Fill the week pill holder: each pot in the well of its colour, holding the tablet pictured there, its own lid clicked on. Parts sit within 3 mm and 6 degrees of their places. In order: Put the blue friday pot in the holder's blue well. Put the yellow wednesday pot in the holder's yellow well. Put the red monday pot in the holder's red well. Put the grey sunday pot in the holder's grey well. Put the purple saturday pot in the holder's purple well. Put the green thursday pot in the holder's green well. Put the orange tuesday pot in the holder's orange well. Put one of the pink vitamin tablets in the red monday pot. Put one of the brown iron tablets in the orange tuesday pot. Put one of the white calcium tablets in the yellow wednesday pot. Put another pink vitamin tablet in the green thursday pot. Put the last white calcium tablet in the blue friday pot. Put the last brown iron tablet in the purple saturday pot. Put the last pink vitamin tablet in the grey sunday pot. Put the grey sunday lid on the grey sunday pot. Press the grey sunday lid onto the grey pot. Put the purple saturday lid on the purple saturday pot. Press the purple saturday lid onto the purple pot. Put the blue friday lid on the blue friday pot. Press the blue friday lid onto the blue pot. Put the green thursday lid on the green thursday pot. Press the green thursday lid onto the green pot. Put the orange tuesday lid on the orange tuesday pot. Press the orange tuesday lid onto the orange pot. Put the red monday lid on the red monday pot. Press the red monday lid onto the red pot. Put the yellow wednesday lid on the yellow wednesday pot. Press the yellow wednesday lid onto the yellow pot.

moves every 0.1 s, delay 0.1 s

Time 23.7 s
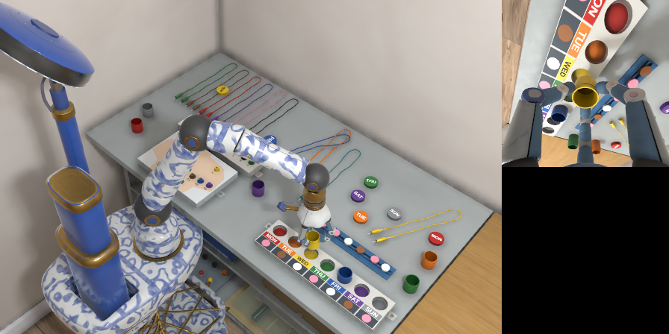C547 R549846511508600499567496574036t500474646i523513646m477513646e468764535

R499510497
hold
R500500500
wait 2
R502504502499500500500
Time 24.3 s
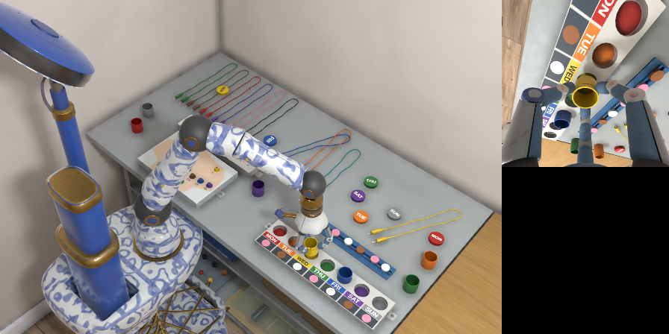C547 R549848510508600498567496574036t500474646i523513646m477513646e469764535

R503508502498500500500e505501506
R502508502
R500506501
R500505500500500501500
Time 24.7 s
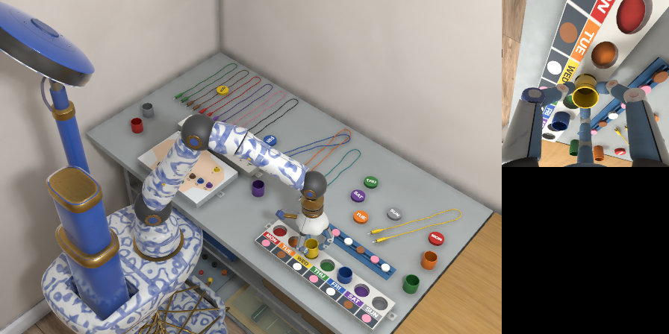C547 R549851510508600496567498574036t500474646i523513646m477513646e470765536

R500504500500500502500
R501505500500500504500
R502506499501500506500
R502507499501500505500
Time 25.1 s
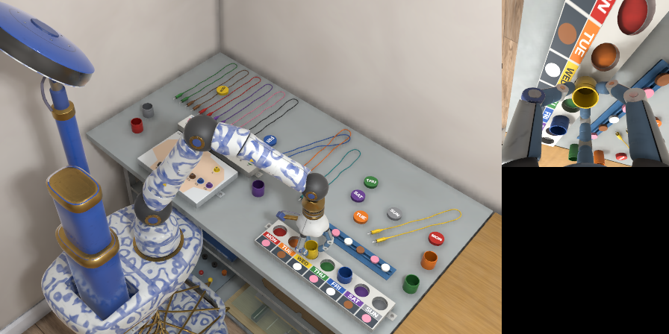C547 R550853510504600496567500574036t500474646i523513646m477513646e474767536

R501505499501500503500
R501502500
hold
hold
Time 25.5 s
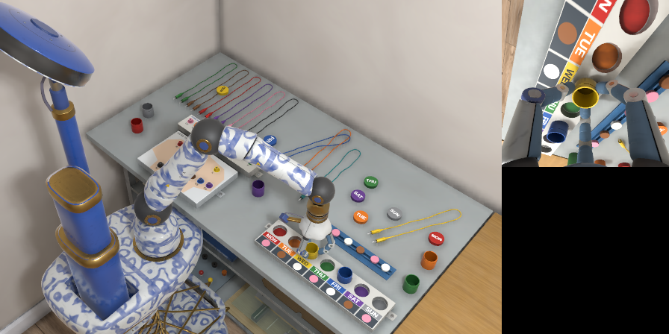C547 R550855510500600498567502574036t500474646i523513646m477513646e476768536

hold
Rt500505498i494496498m507496497
Rt500501500i499500500m501500500
Rt500499500i501501500m499500500
Rt500498500i501501500m499501500
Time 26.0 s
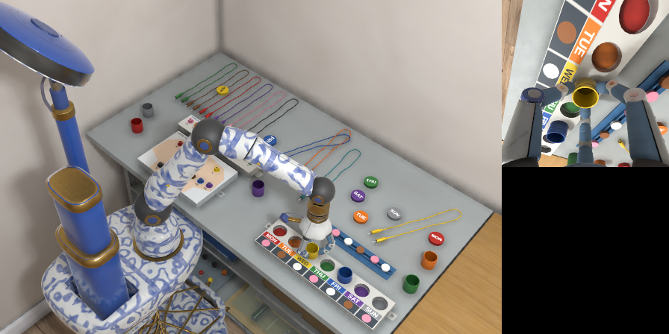C547 R550855510500600498567502574038t500473646i524514646m477514647e476768536

Rt500498500i502501500m498501500
Rt500497500i502501500m498501500
Rt500497500i503502500m497502500
Rt500497500m496502500
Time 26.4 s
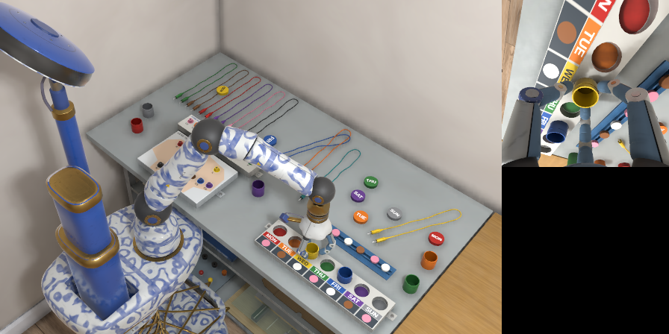C547 R550855510500600498567502574044t500470646i526515646m474515647e476768536

Ri502501500
hold
Rt500499500i501501500
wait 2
R498489502t500494500i505503500m495503500
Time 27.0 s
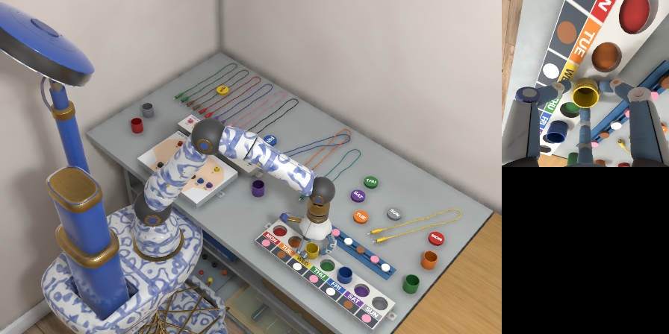C547 R550855510500600498567502574050t500467646i529517646m471516647e476768536

R494478505t500489500i510505500m491506500
R482476516t500487500i512507500m488507500
R469481527i509505500
R462489534t500495500
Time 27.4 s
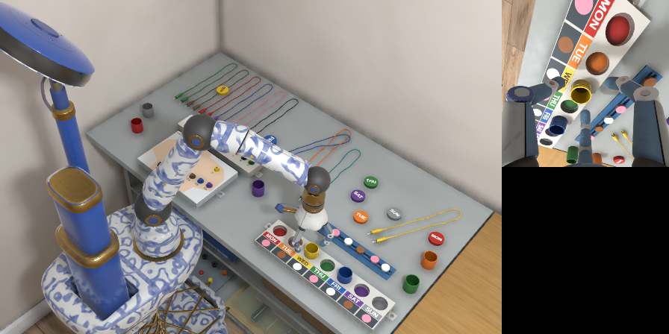C547 R543847517500600498567502574076t500454646i539523646m460523647e466763537

R459496536500500501500
R458499537
R458499537
R459500537
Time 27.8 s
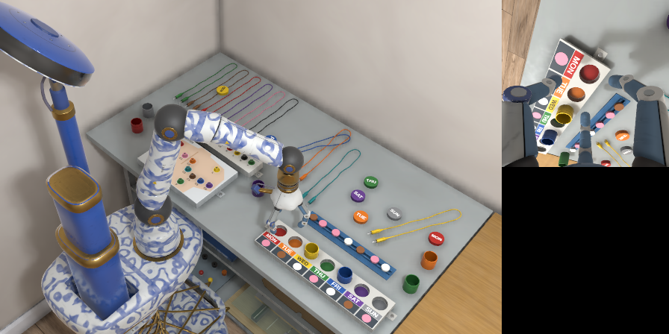C547 R526846532500600497568502574080t500452646i541524646m458524647e449757538

R459500537
R459500536
R458500537
R458500537
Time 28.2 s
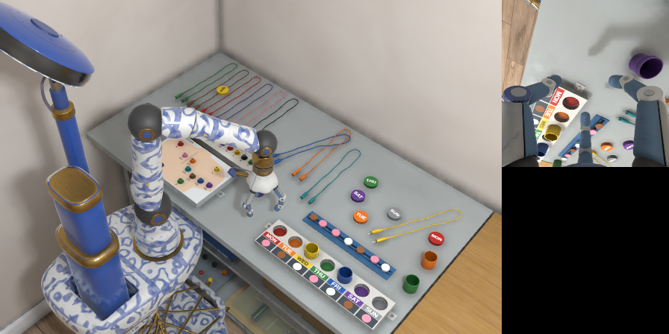C547 R509846548500600497568502574080t500452646i541524646m458524647e433756534

R458500537
R459500537
R459500537
R459500537
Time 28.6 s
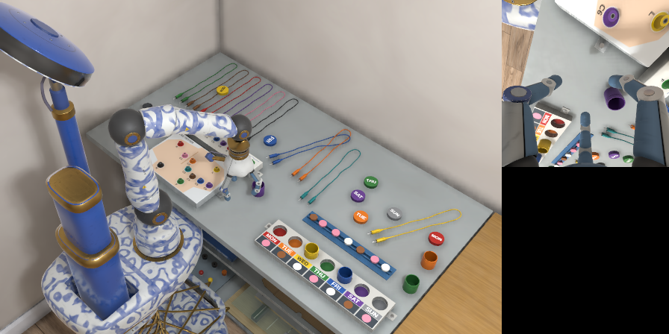C547 R492846564500600498568502574080t500452646i541524646m458524647e423757530

R459500537
R459500537501500500500
R458500537
R458499537
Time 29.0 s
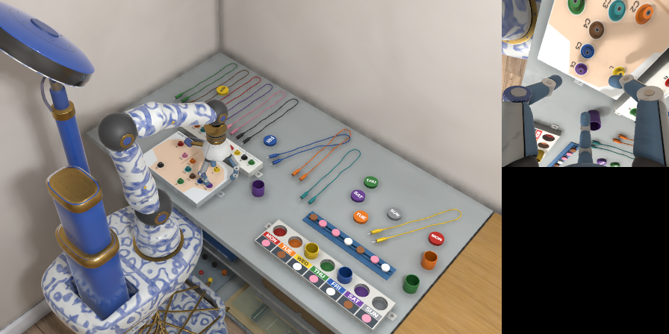C547 R474846580501600498568501574080t500452646i541524646m458524647e418757527

R459500538
R459500538
R459500538
R458500538502500501500
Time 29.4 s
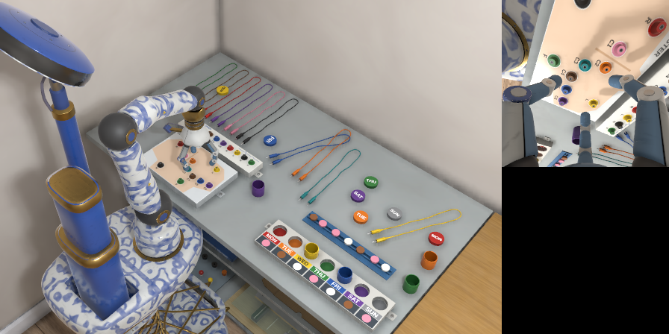C547 R457846596501600498568501574080t500452646i541524646m458524647e420757529

R459500537
R459499538
R459500539
R458500539
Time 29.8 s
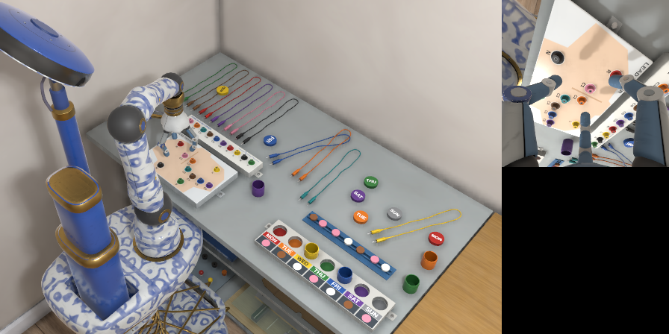C547 R440846612501600499568500574080t500452646i541524646m458524647e426756537

R458500539501500501500
R459500538
R458500538
R457500539
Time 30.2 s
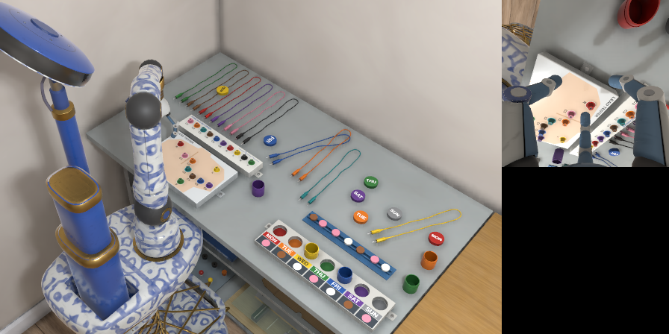C547 R423846628501600499568500574080t500452646i541524646m458524647e436757552

R458500538
R460500536
R464500532502500500500
R473502525
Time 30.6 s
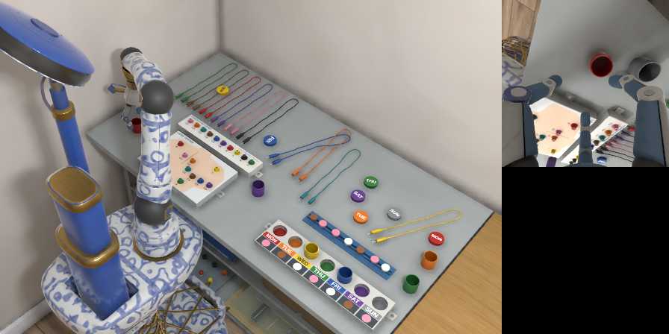C547 R407846643501600499568500573080t500452646i541524646m458524647e439764571

R481502517e500511522
R491501509
hold
R500500501
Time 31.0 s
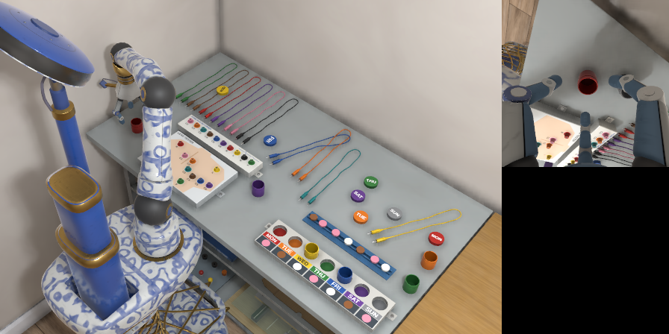C547 R402846647501600500568499573080t500452646i541524646m458524647e439767577

hold
R500500500
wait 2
R500500500
R500502500t500503500i498499500m502499500
R503511501t500508500i493496500m507496500
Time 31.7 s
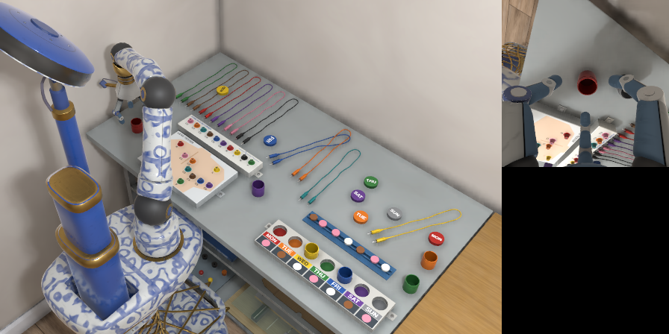C547 R402846647501600500568499573080t500452646i541524646m458524647e439767577

R505521502t500512500i490494500m510494500
R505524502500500501500t500512500i490494500m511494500
R503521501t500512500i490494500m511494500
R501513500t500512500i490494500m511494500
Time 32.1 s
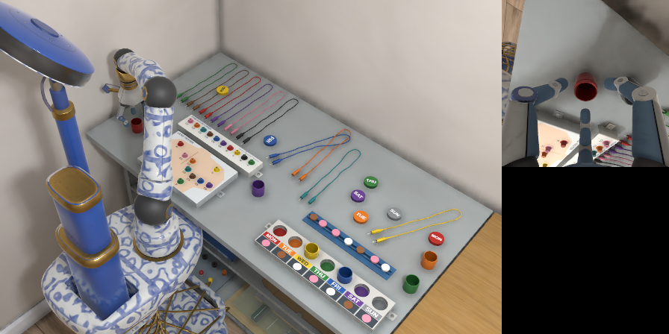C547 R403854648500600500568500573059t500463647i533519647m467519647e440768579

Rt500511500i490494500m511494500
Rt500502500i497498500m503498499
Rt500505498i493496497m507496497
R500497500t500509496i488493494m512493494
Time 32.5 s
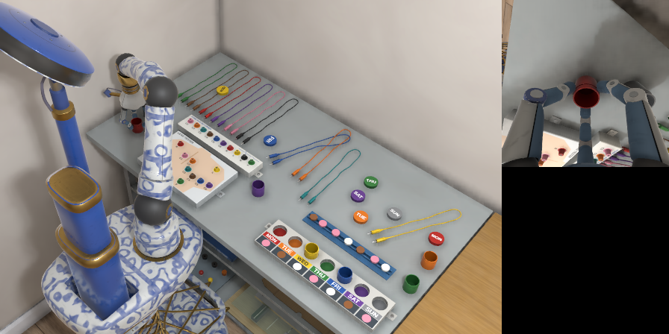C547 R403857648500600500568500573039t500473647i525514647m476514647e440768580

R500488500t500511496i486493494m514492494
R502476498t500510496i487493495
R510467491
R520464482499499499500
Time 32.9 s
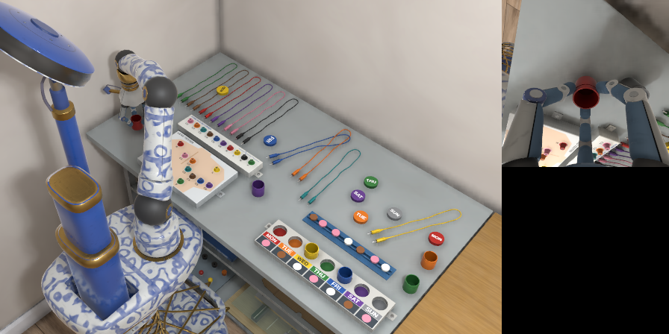C547 R404850647500600500568500573036t500475646i523513646m477513646e440766575

R530473472
R537486466
R540496463
R541499462499501499500
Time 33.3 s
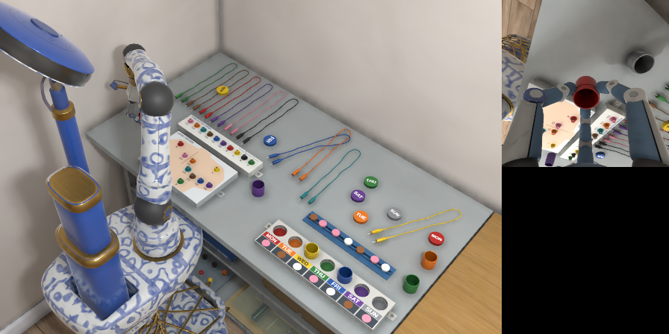C547 R417841635500600500567500574036t500475646i523513646m477513646e437758556

R541500462
R542500462
R541500462499500499500
R542500461
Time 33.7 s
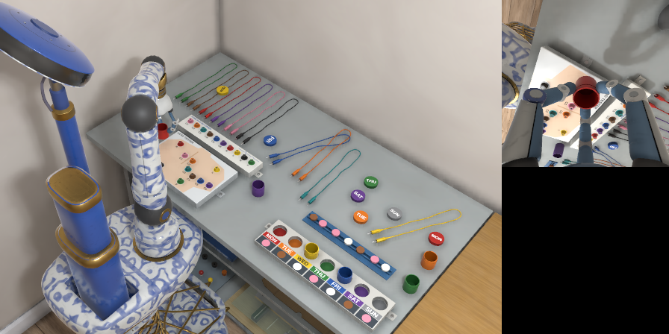C547 R434841619501600500568499574036t500475646i523513646m477513646e427756539

R541500462
R542501462499500499500
R541500462499500498500
R541500462
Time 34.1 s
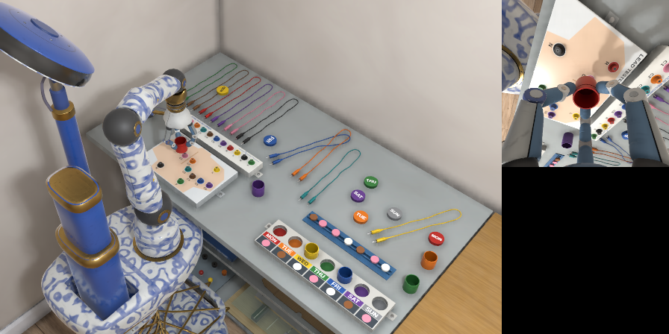C547 R451841603502600500567498574036t500475646i523513646m477513646e419757529

R541500461
R541500462498500499500
R541500461498500498500
R542501462
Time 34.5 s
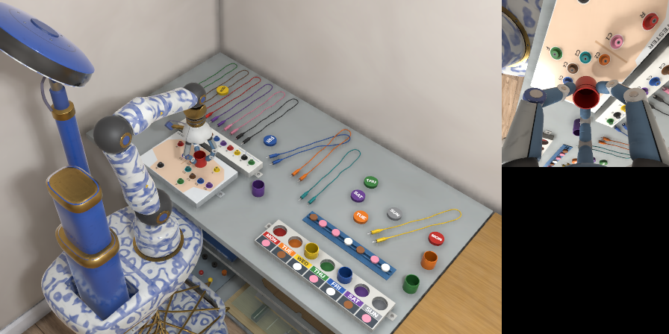C547 R468841587503600500567498574036t500475646i523513646m477513646e416758526

R541501462
R541500462
R542500462499500498500
R542500462
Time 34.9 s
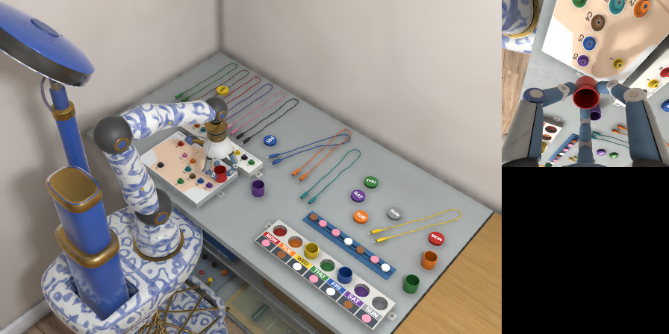C547 R485841570504600499567498574036t500475646i523513646m477513646e418758527

R541500463
R542500462499500498500
R542501462
R541501462
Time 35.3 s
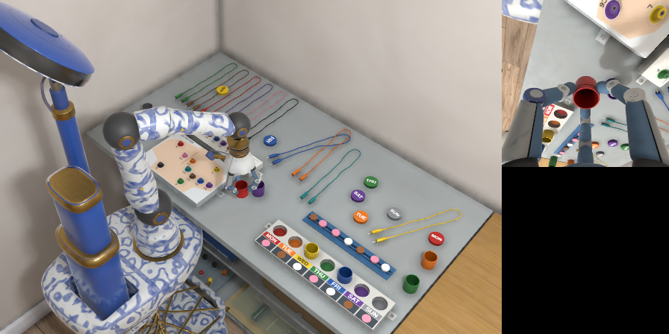C547 R502841554506600499567497574036t500475646i523513646m477513646e425756530

R542501462
R541502462499500498500
R538507465
R533513470
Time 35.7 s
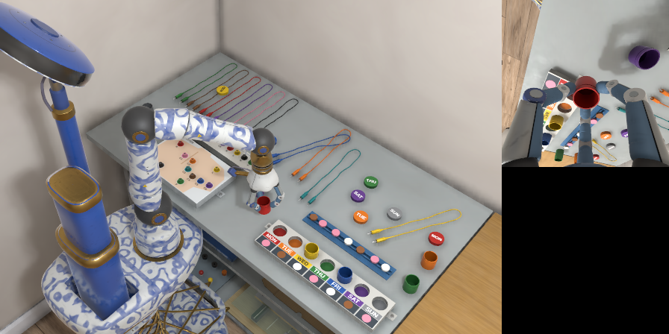C547 R519841538507600499567496574036t500475646i523513646m477513646e438756535

R522517481
R511517490
R503512496
hold
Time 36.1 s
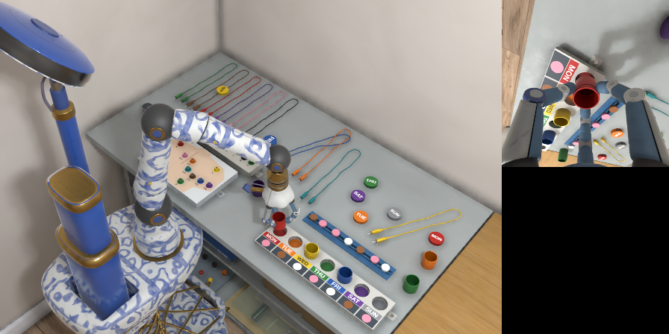C547 R526848531507600498567496574036t500475646i523513646m477513646e446757537

hold
hold
hold
R502504500499500499500
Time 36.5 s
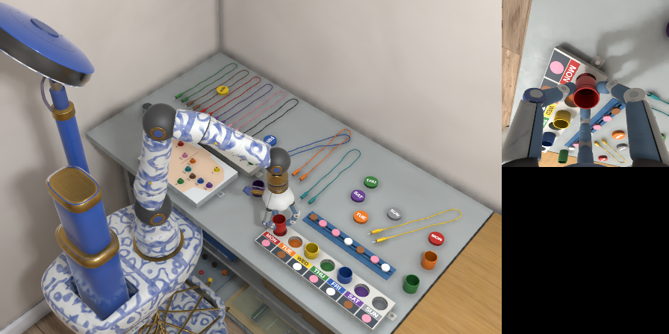C547 R526848531508600498567496574036t500475646i523513646m477513646e446757537

R503508500
R502508500500500499500
R500506500
R499505500500500500500
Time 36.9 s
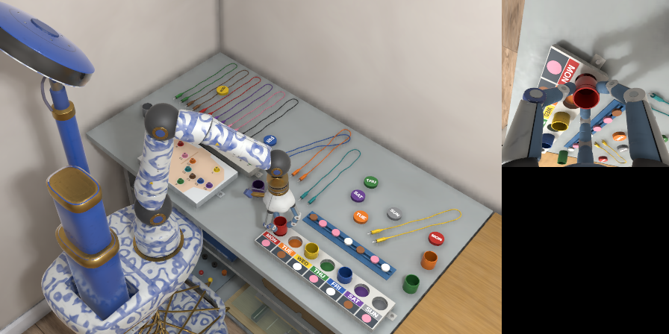C547 R527851531509600498567496574036t500475646i523513646m477513646e447757538

R500505500500500502500
R501505500501500504500
R502506500501500506500
R502506500501500505500
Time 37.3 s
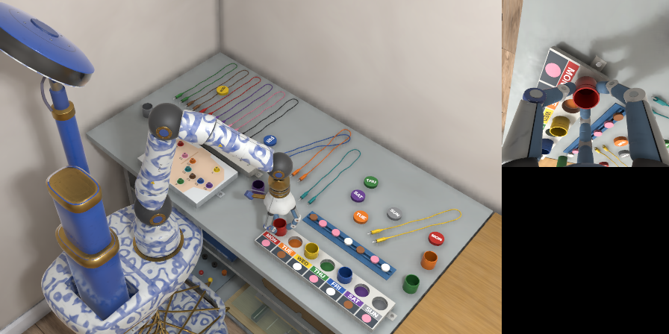C547 R527854531504600498567498574036t500475646i523513646m477513646e451758539

R502505499501500503500
R501503499
R500501500
hold
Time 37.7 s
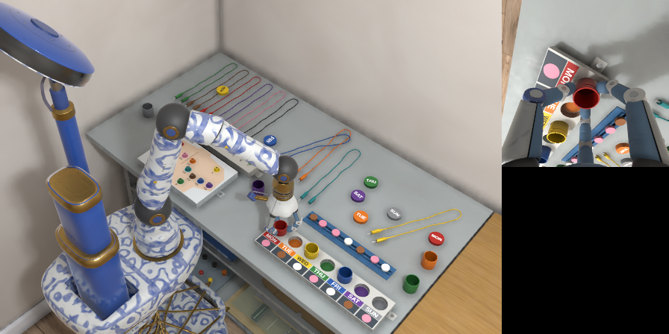C547 R528855531501600499567500574036t500475646i523513646m477513646e454759540

hold
R500500500500500501500t500507497i490495496m510495496
Rt500502499i496498499m503498499
Rt500499500i501500500m499500500
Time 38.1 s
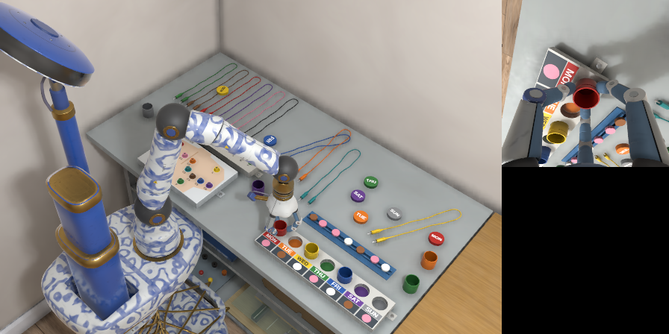C547 R528855531500600499567500574036t500475646i524513646m477513646e454759540

Rt500499500i501501500m499501500
Rt500498500i502501500m499501500
Rt500498500i502501500m498501500
Rt500495500i504502500m496502500
Rt500495500i503502500
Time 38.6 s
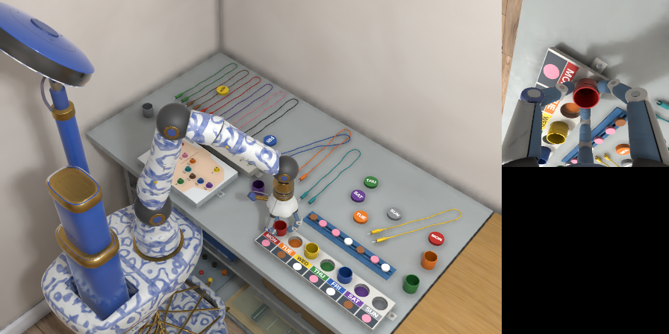C547 R528855531500600499567500574043t500472646i526515646m474515647e454759540

hold
hold
Rt500499500
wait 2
R499488502t500494500i505503500m495503500
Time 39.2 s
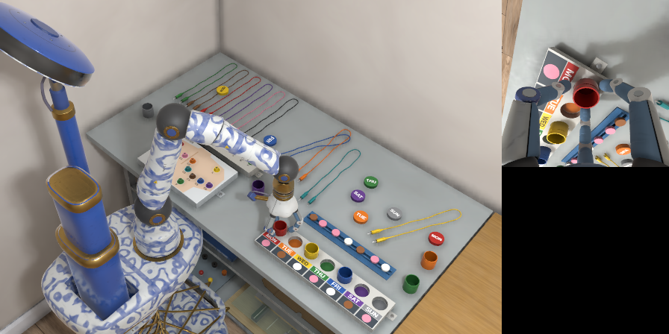C547 R528855531500600499567500574050t500467646i529516647m471516647e454759540

R495477506t500489500i510506500m490506500
R484476518t500487500i512507500m488507500
R472481531
R465489538
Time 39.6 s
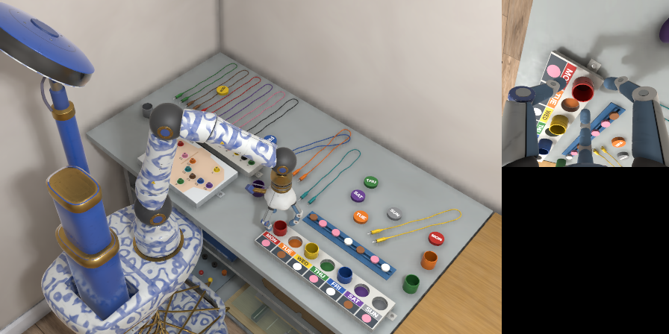C547 R523847536501600499567500574073t500455646i539522647m462522647e444757537

R462496541
R462500542
R462500542
R463500542500500501500
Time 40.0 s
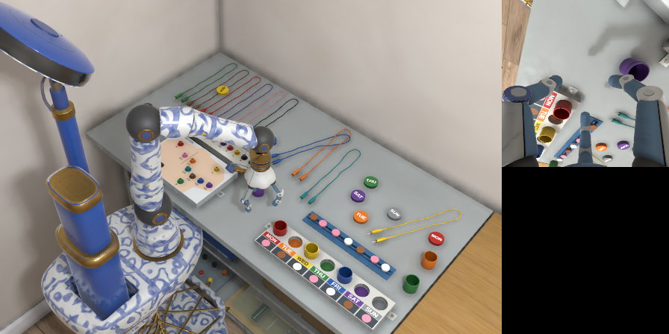C547 R508846554501600499567500574079t500453646i541524647m459524647e432756533

R463500541
R462500542
R462500542
R462501542
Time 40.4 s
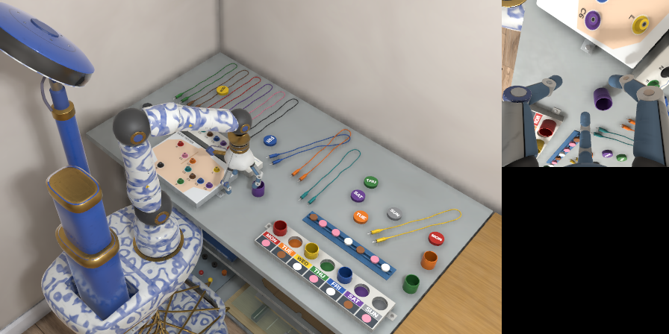C547 R492845571501600499567500574079t500453646i541524647m459524647e426756531

R462500542
R463500542501500500500
R463500542
R462501542
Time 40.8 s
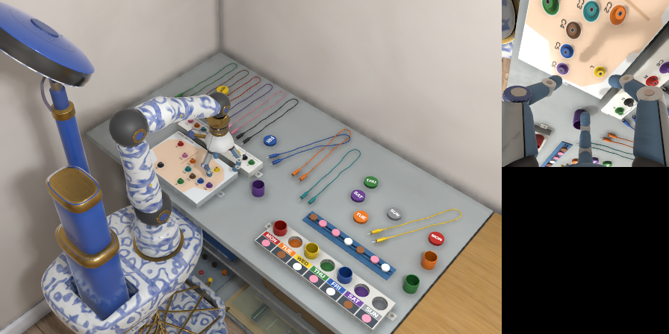C547 R477845590502600499567500574079t500453646i541524647m459524647e426756532

R463501542
R462500543
R463500543
R463500543
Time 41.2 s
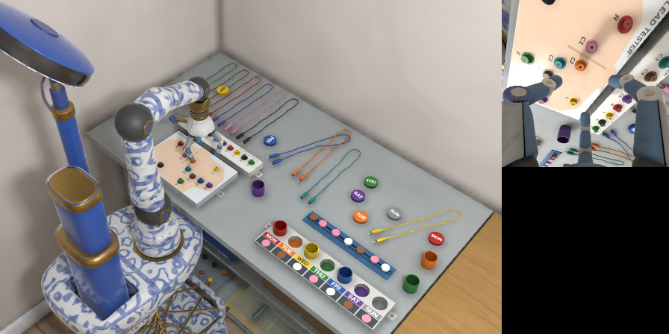C547 R461845607502600499567500574079t500453646i541524647m459524647e431756539

R462500543
R462500543
R462501543
R462501543
